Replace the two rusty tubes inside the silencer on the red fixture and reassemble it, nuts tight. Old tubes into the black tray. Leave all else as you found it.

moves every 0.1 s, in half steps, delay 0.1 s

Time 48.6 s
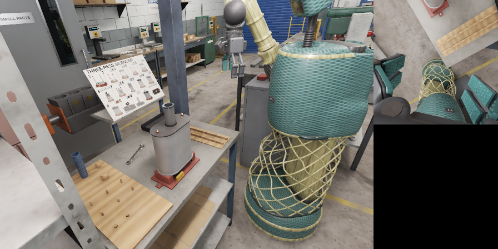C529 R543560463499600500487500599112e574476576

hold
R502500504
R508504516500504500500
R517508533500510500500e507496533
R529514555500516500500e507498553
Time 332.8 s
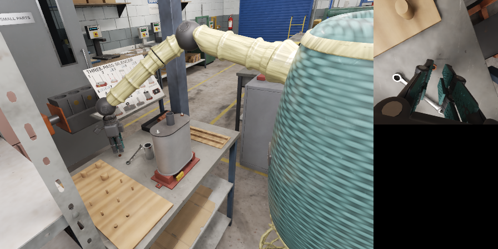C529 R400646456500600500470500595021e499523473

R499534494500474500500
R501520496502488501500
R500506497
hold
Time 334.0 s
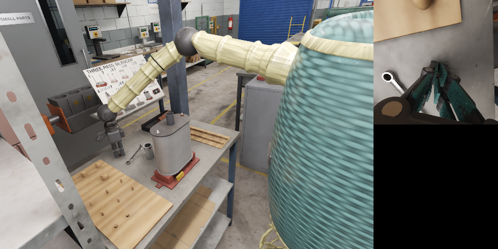C529 R400651455500600500458500591006e498527473

R501460498
R506430495e523458512
R517408488e532444517
R530396480e539428515
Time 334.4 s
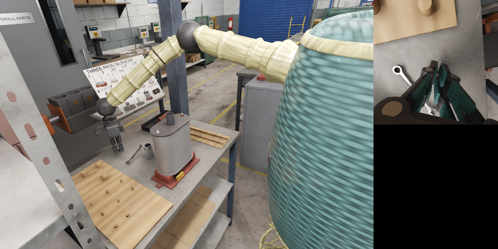C529 R402637454499600500458499591006e502518475

R545394471e546422515
R555398464498490499500e554426518
R563404460498476499500e558432519
R568412456500452497500e560446523
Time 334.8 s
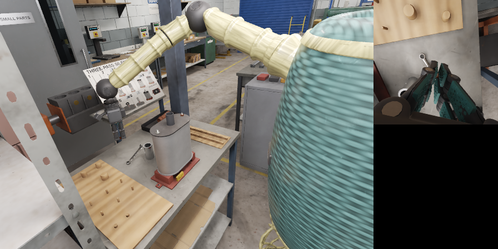C529 R413615447499600500451499587005e514501479

R568418456500422497500e559464527
R565428457500404497500e558476529
R563438460498398499500e552484527
R561446463498398499500e548492526
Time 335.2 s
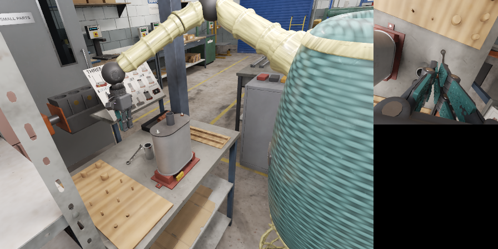C529 R428599438499600500407499538005e528494485

R558448463500398497500e543498525
R556452462501398498500e539504525
R556454462500398500500
R558458463498398499500
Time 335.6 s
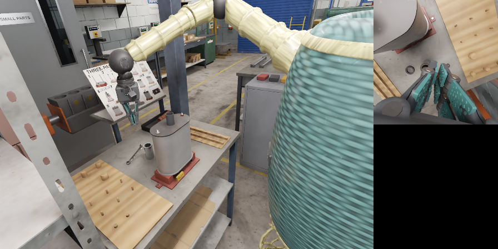C529 R439589431499600500404499471005e535494489

R559458462498398499500e534504518
R560460460498398499500e533508520
R566462459501398498500e532506517
R569466455501402498500e528508516
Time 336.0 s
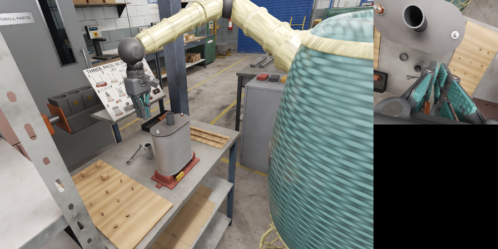C529 R452580423499600500452500412005e543494494

R573474453498406499500
R568490456498416499500
R555512464500432497500
R535532477500452497500
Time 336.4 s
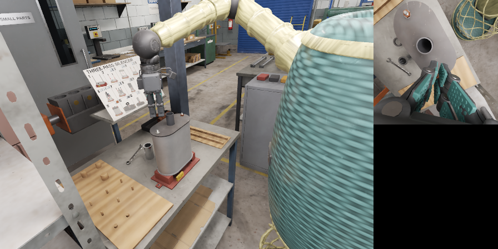C529 R467576413499600500516501401005e550495497

R517544488498470499500e491528508
R506538495498482499500
R501518498
hold
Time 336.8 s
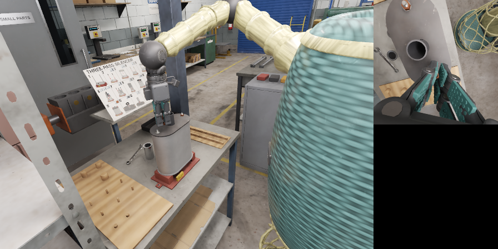C529 R470584411500600500536500407005e548499498

hold
hold
hold
hold
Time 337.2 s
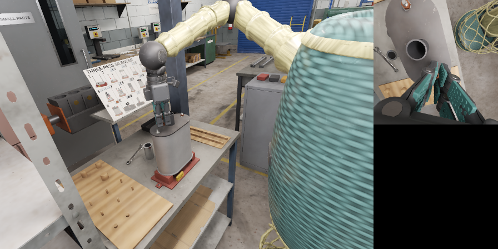C529 R470584411500600500536500407005e548500498

R497500498
R492502494
R490502493
R489502494
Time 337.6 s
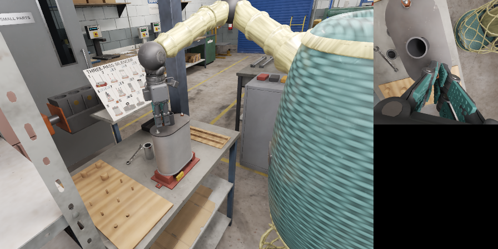C529 R469585410500600500536500407005e547499498

R491502496
R491504496
R491504496
R491502496
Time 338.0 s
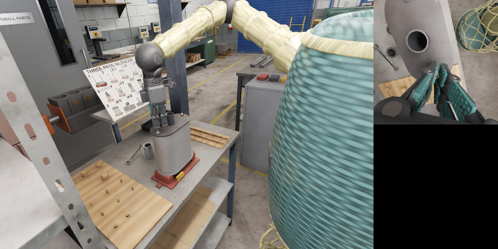C529 R467585409500600500536500407005e544499496

R492502494
R492502494
R492502494
R491502496
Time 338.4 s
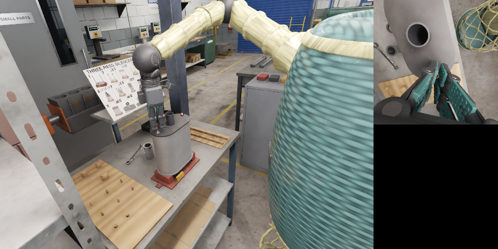C529 R465586409500600500536500407005e543499495

hold
R498500499
R500504497
R500508497
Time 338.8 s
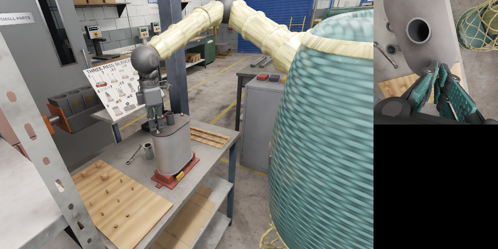C529 R464587408500600500536500407005e541499495

R500510500
R500510500
R500510500
R501510498
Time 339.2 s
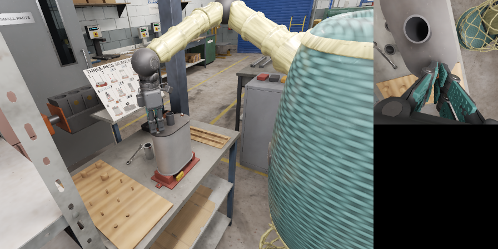C529 R464589408500600500536500407005e541500495

R501510498
R500500500
hold
hold
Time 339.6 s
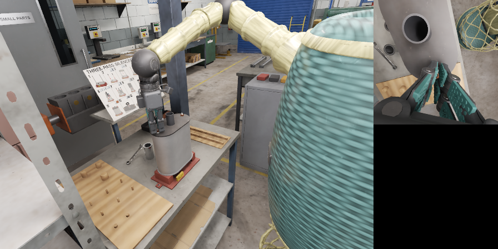C529 R464589408500600500536500407005e540499495

hold
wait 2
R500500500502506501500
R500500500502518501500
R500500500500550500500
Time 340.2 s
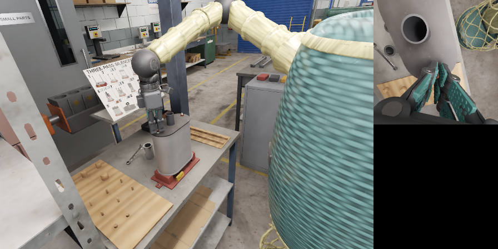C529 R464589408500600500533500406005e540499495

R500500500500582500500e502484494
R501500498502598501500
R501502498500600500500e501476488
R501502498500600500500e502480491
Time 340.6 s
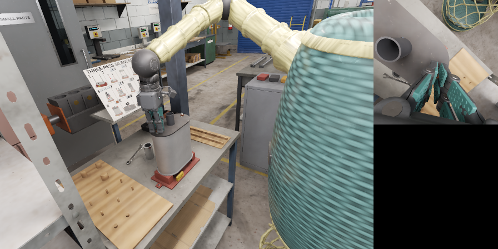C529 R464589408500600500472500404005e540495493

R501502498501602498500
R501502498501604498500e498476486
R501502498501604498500
R501502498501604498500e497470480
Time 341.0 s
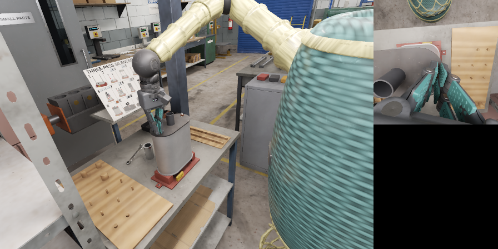C529 R464589408499600500412499453005e541490491

R501502498501604498500
R501502498501604498500e496468479
R500502497500604497500
R500502497500604497500e497466475
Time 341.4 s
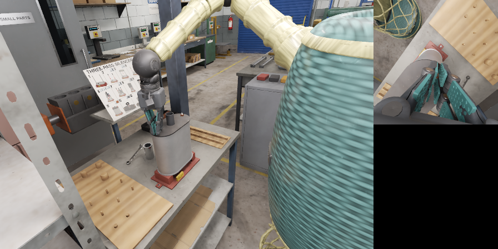C529 R464589408499600500408499540005e541481485

R500502497501604498500e497466475
R500502497501606498500
R500502497500606497500e495458466
R500502497500604497500e495460466
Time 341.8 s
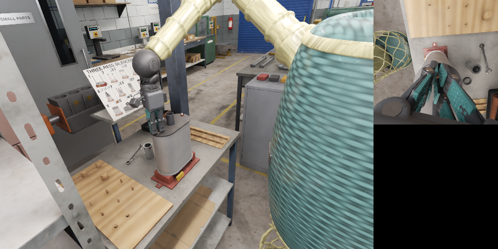C529 R464589408499600500465500594005e541472479

R500502497501606498500e495456461
R500502497501608498500
R500502497500608497500e495452451
R500502497500610500500e494452448
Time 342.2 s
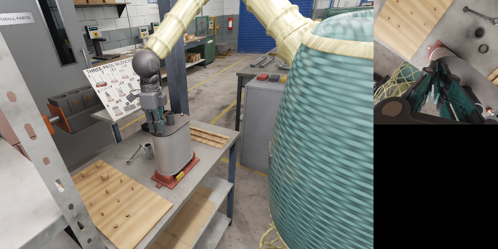C529 R464589408500600500545500589005e540462469

R500502497500610500500
R500502497498610499500e490448430
R500502497501610498500e490450427
R498502499501608498500
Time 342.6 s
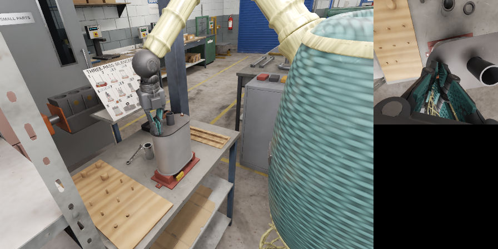C529 R464589408500600500597500525005e539450454

R498502499500608500500e488452413
R498502499501602498500
R498502499501564498500
hold
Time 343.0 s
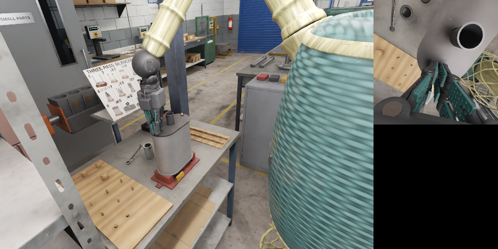C529 R464589408500600500591500458005e537441438

R498502499500502500500
hold
R500500500500500500500
hold
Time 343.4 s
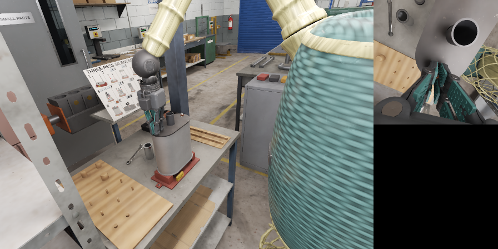C529 R464589408500600500590500456005e537441437

hold
hold
R498502499500492500518
R498502499500480500500
R500502497500442500500e503526550
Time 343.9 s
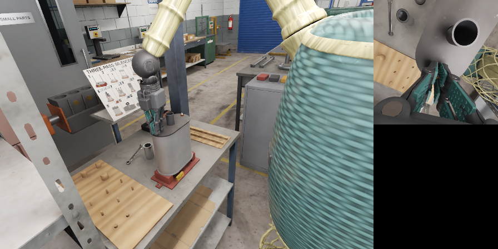C529 R464589408500600500591500458008e537441438

R500500497500402500500
R500500500500386500500e510554593
R499500502500384500500
R500500500500384500500e507560583
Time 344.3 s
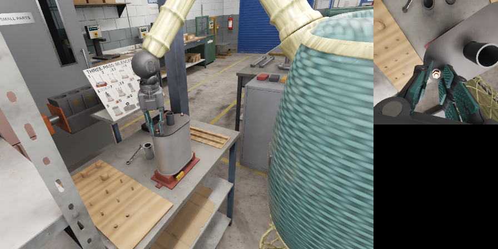C529 R464590408500600500595500532024e539452457

R500500497500386500500
R501500498498388499500e505558566
R501500498498388499500
R500500500499390502500e505556554
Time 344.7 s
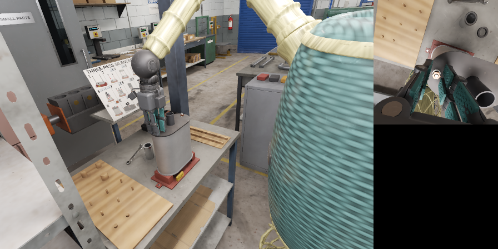C529 R464589408500600500546500589024e539462469

R500500497499394502500
R501500498500396500500e501546538
R501500498500394500500
R500502500500394500500e501542531
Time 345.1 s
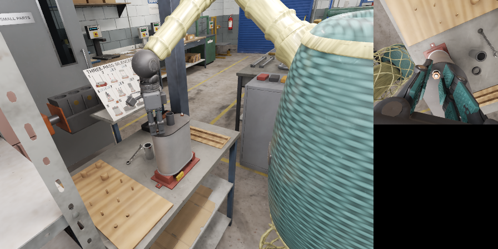C529 R464589408500600500457500590024e540475480

R500500500500394500500
R500500500500396500500e499538527
R501500498499398502500
R500500497499398502500e502534521
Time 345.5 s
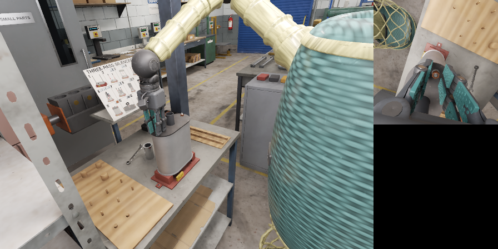C529 R464589408500600501408500540024e540481485

R501500498500398500500
R500500500500400500500e500532517
R500500500500400500500
R500500500500400500500e500530517
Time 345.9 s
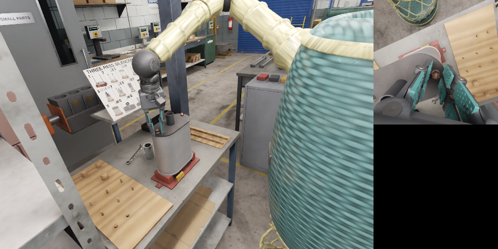C529 R464589408500600500411500455024e541490490

R500500500500398500500
R498500499499398502500e500526513
R498500499500400500500
R501500498500400500500e499526512
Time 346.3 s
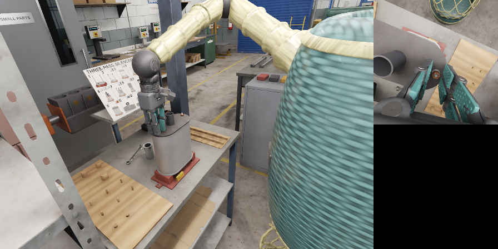C529 R464590408500600500459500409024e540494492

R501500498500398500500
R500500500500398500500e500522510
R498500499500400500500
R498500499500422500500e502520511
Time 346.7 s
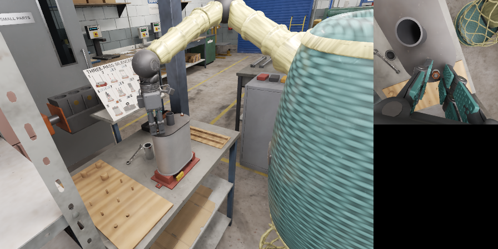C529 R464590408500600501544501410024e540500495

R501498498498464499500
R501500498498492499500
hold
hold
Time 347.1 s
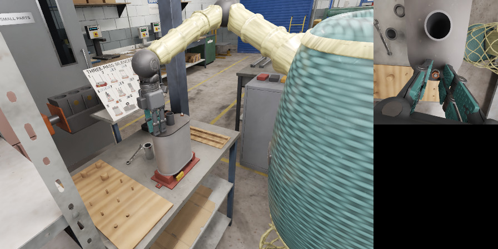C529 R464590408500600500565500424024e540502496

R498498499500506500476
R500498500500518500500
R500500500500552500500
R500500500502584501500e500482493
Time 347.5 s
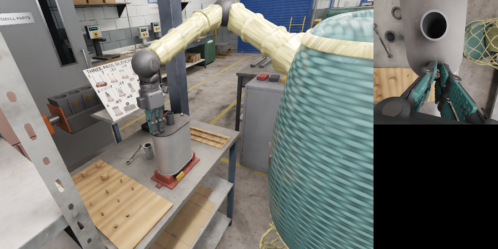C529 R464589408500600500549500413008e540500495

R501500498500598500500
R501500498501602498500e502478491
R501500498501602498500
R501500498501600498500e500478490
